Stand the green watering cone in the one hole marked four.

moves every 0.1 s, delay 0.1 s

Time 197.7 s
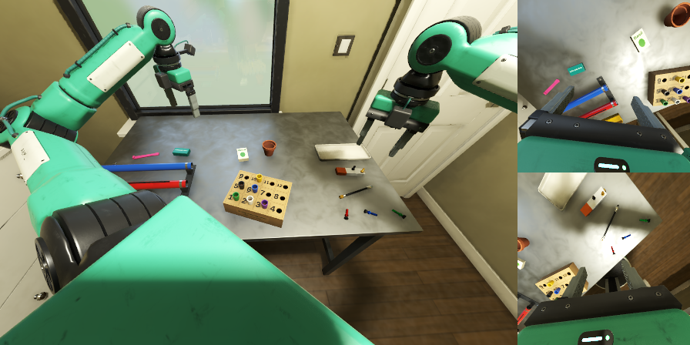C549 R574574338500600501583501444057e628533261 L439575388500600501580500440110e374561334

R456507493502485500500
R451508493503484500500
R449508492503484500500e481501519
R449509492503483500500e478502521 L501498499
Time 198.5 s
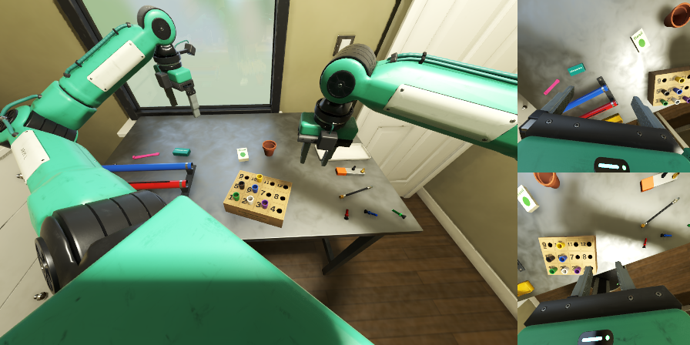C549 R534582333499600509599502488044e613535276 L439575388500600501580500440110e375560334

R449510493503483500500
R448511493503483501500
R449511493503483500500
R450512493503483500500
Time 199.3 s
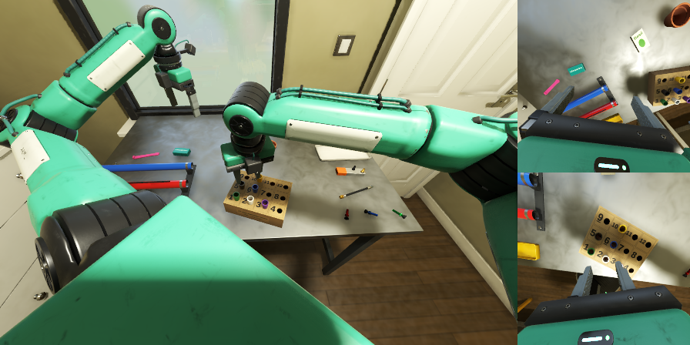C549 R491593328494599514593500538044e585540292 L440575388500600501580500440110e375560334

R480517498502491501500
R492514499
R498509500
hold
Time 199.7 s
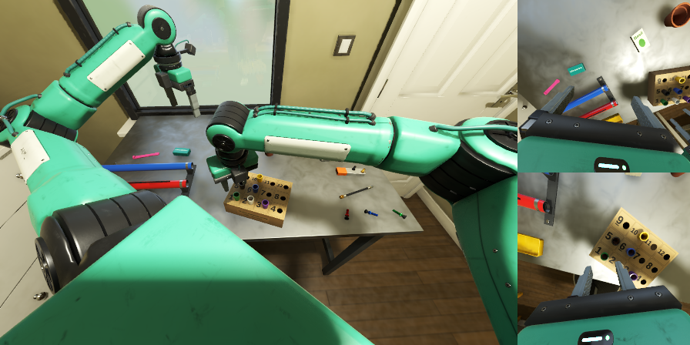C549 R483601328492599515588500547044e578544295 L440575388500600501580500440110e375560334

hold
hold
hold
R501499498
R501498497
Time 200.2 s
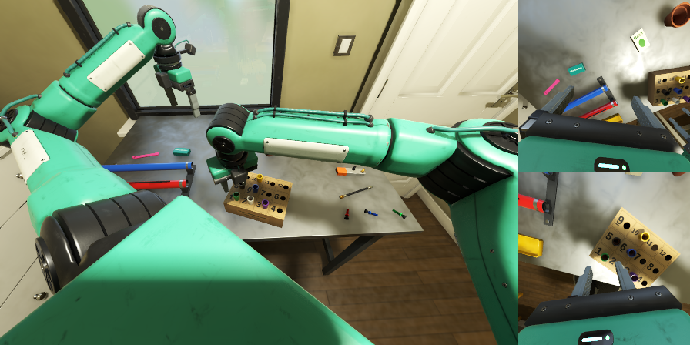C549 R483601328492599515588500547044e578544295 L440575388500600501580500440110e375560334

hold
hold
R500500498
R500506500
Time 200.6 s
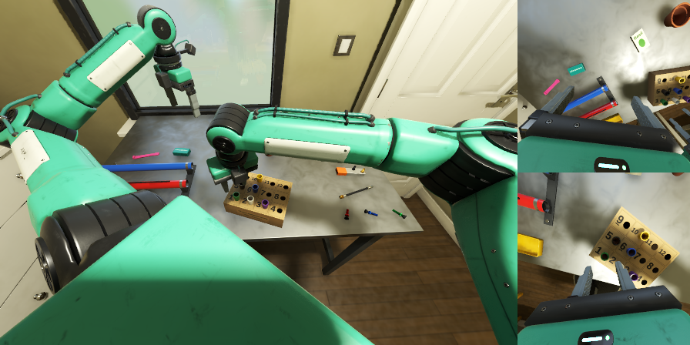C549 R483601328492599515588500547044e578544295 L440575388500600501580500440110e375560334

R499514501
R499522502
R498528503
R499527503
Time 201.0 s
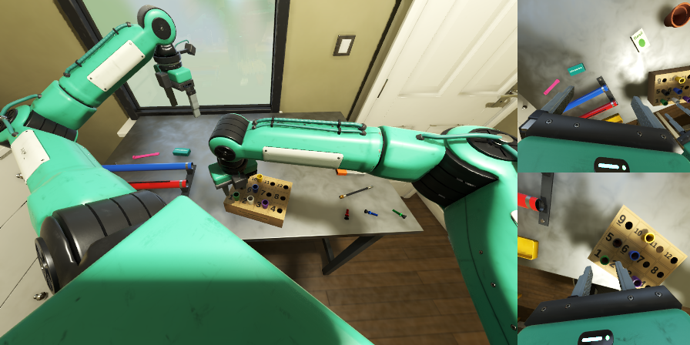C549 R483607329492599515588500547044e577547295 L440575388500600501580500440110e375560334

R499523503501499500500e495511502
R499518502e494507502
R499514501
R499507499
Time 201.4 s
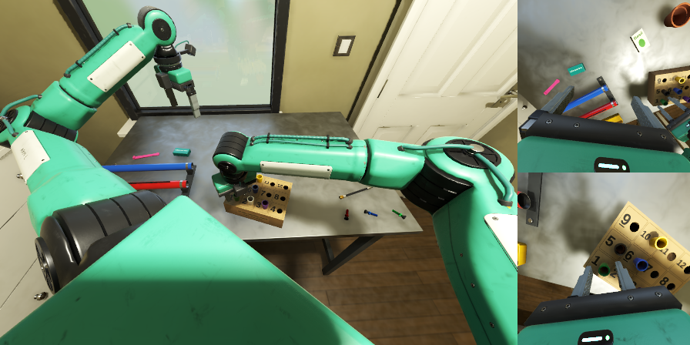C549 R482619331492598515588500548044e576553296 L440575388500600501580500440110e375561334

hold
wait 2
R501499499500500500472
hold
hold
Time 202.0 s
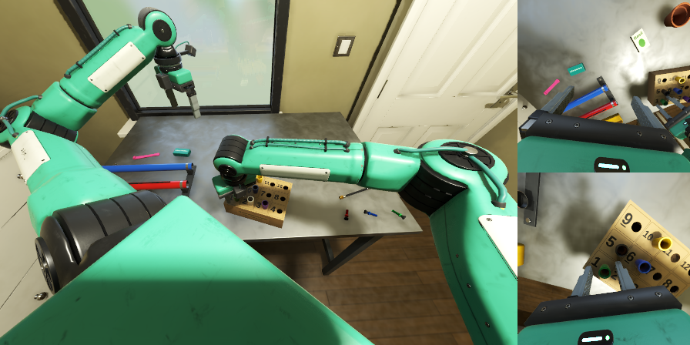C549 R482620331492598515588500548044e576554296 L440575388500600501580500440110e375561334

R500499498
hold
hold
R500499498500500500495
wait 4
R500491499
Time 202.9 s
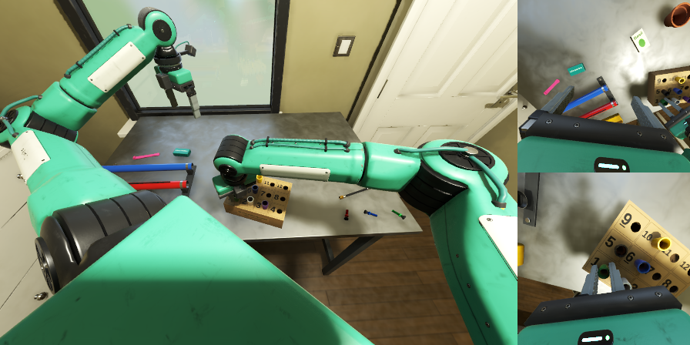C549 R482620331492598515588500548021e576554296 L440575388500600501580500440110e375561334

R500482499
R500472499
R501466498
R505459497
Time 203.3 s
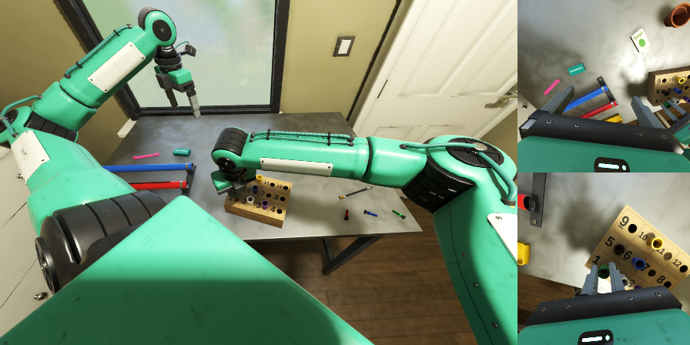C549 R482613331492598515588500548021e576551296 L440575388500600501580500440110e375561334

R511457495e509478495
R525468491500501500500e523481491
R538482487
R546492485
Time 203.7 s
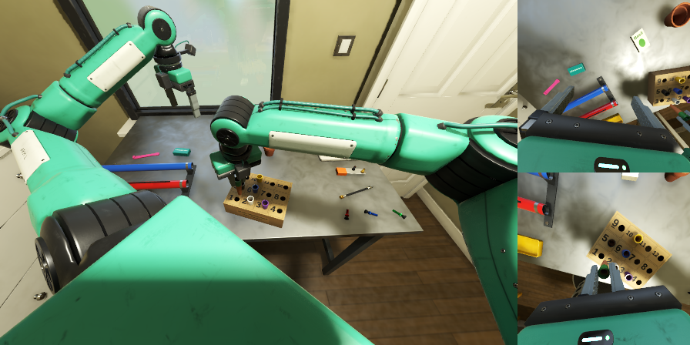C549 R487597329492598516588500547021e582542293 L440575388500600500580500440110e375560334

R547498483
R546501484
R542503485
R531508488
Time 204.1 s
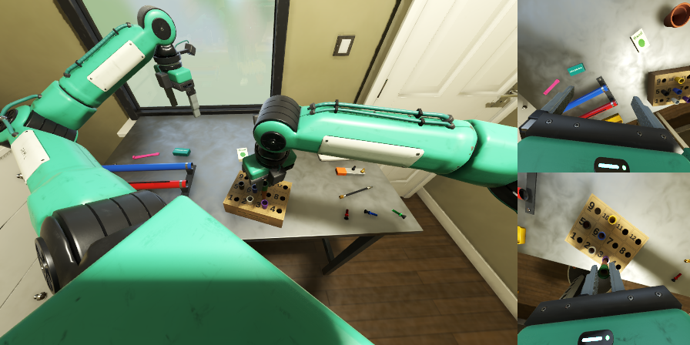C549 R506595323491598516588500547021e600542286 L440575388500600501580500440110e375560334

R520513492
R510514496
R503511498
R500505498
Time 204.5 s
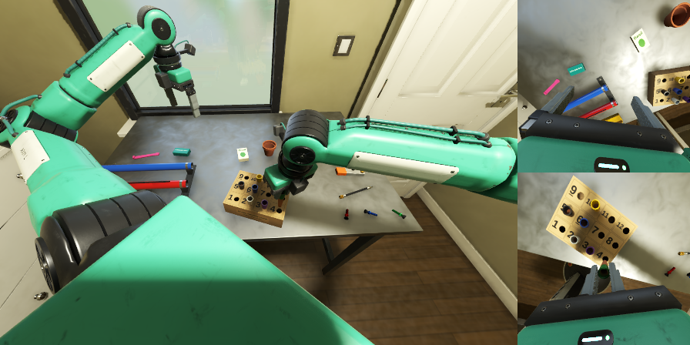C549 R516600320492598515588500547021e609546281 L439575388500600501580500440110e375560334

R500501498
hold
hold
R501504499
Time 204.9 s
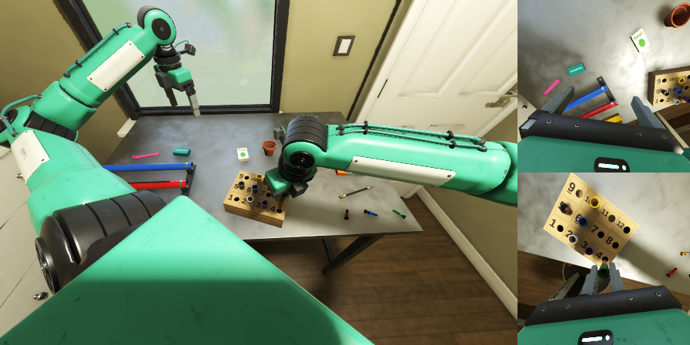C549 R516602320492598515588500547021e609546281 L440575388500600501580500440110e375560334

R501510499
R500513498
R500515498e497505502
R500519498
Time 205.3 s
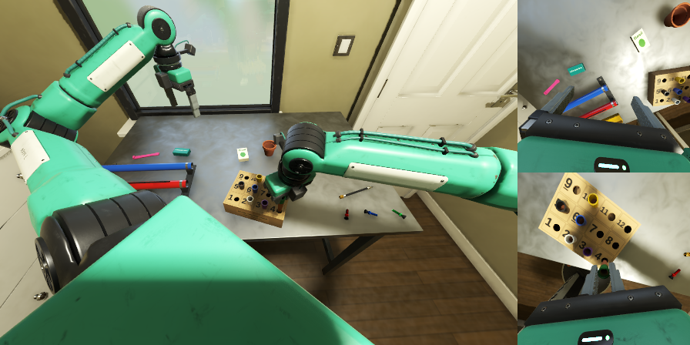C549 R516606320492598515588500547021e609549282 L439575388500600501580500440110e375560334

R500521499
R500521498
R500518499
R500514498
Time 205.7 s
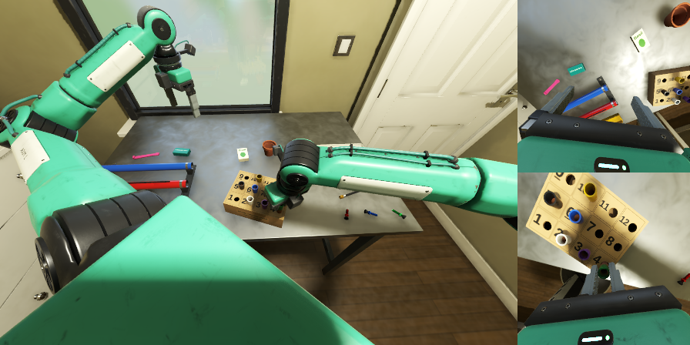C549 R516615320492598515588500547021e609553282 L439575388500600501580500440110e375560334

R500510498
R500506498
hold
hold
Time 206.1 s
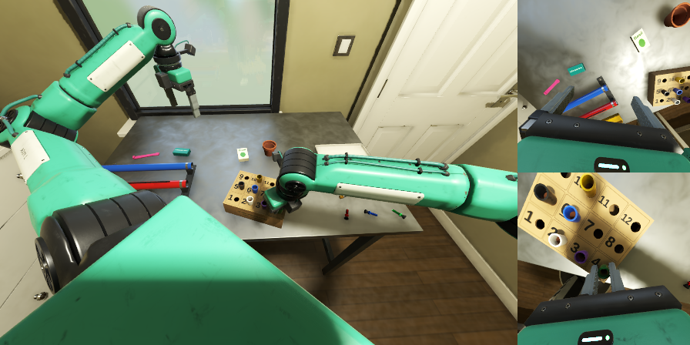C549 R516619320492598515588500547021e609556282 L439575388500600501580500440110e375560334

R501499499500500500523
hold
hold
hold
hold
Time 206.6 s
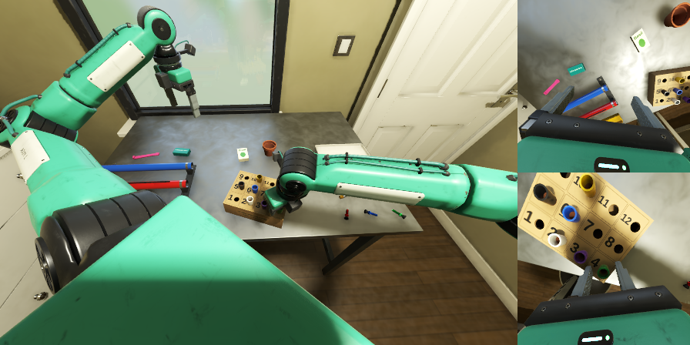C549 R516619320492598515588500547044e609556282 L440575388500600501580500440110e375560334

hold
R500498498
R500491498
R501481497
R501468496
R502459495
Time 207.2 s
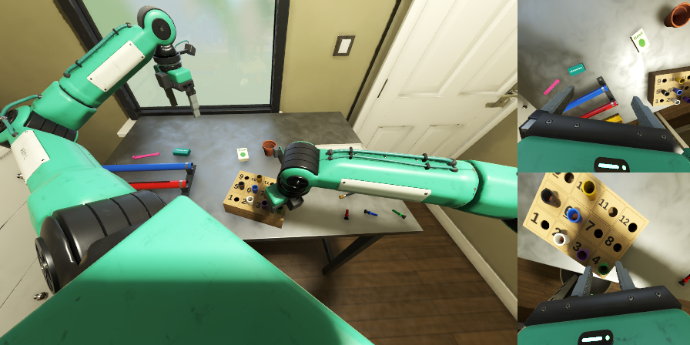C549 R517616320492598515588500547044e609554282 L439575388500600501580500440110e375560334

R502455495
R502457496e500474496
R501466496
R501476497
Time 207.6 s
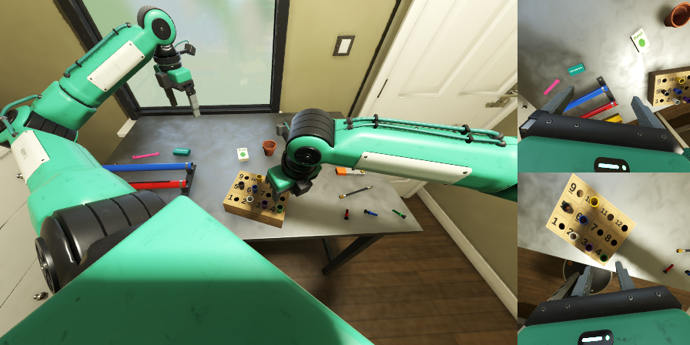C549 R517596318492598516588500547044e610543280 L439575388500600501580500440110e375560334

R501488498
hold
hold
hold
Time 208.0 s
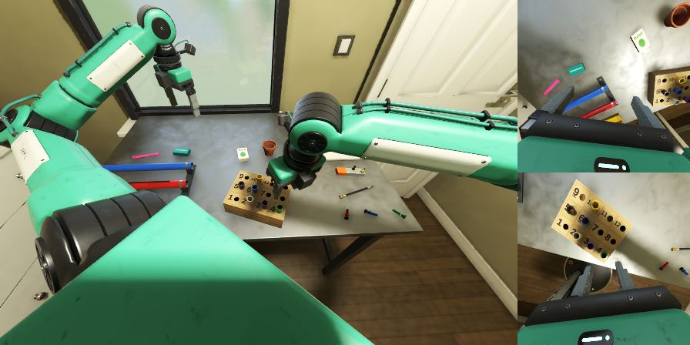C549 R518591318492598515588500547044e610540279 L440574388500600501580500440110e375560334

hold
hold
hold
hold
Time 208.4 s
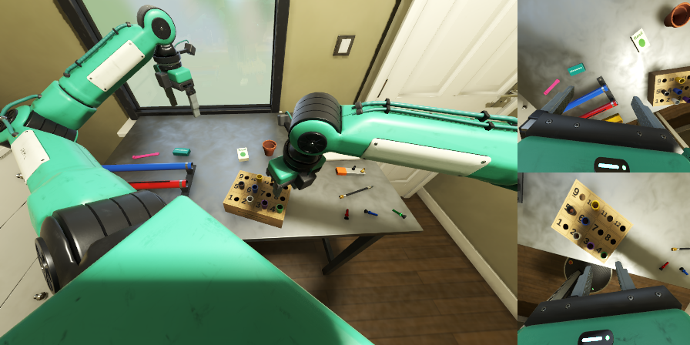C549 R518592318492598515588500547044e610540279 L439574388500600501580500440110e375560334

hold
hold
